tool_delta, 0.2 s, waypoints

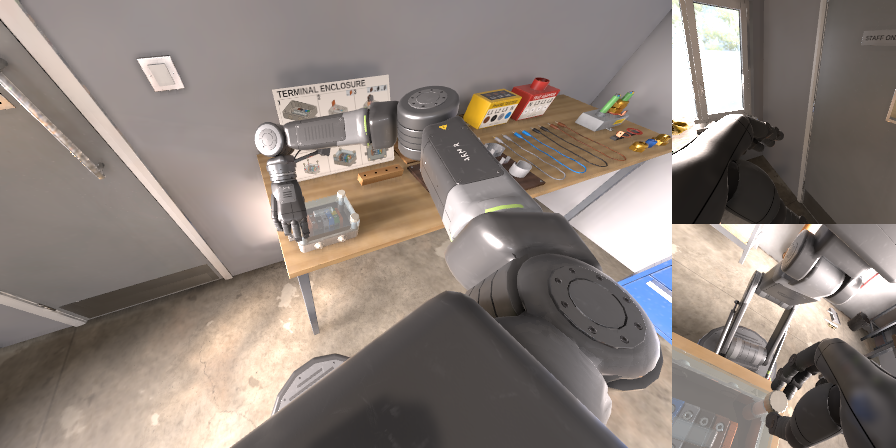R -88 461 352, 1 100 0, 24 0 -97, 20, tips 15 26 124, 24 62 126, 6 61 126, -10 40 66, -22 39 60. L -535 104 -61, -32 66 68, 94 33 12, 96, tips 15 12 123, 21 -106 124, 4 -106 125, -13 -107 122, -28 -104 102. Base. Head -32 50. Camera 552, 1 78 63, 100 -1 0

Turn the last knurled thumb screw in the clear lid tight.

R501499501500500558483t502514496i499493498m500494497r500500498l501500498 L500501500 B500500500
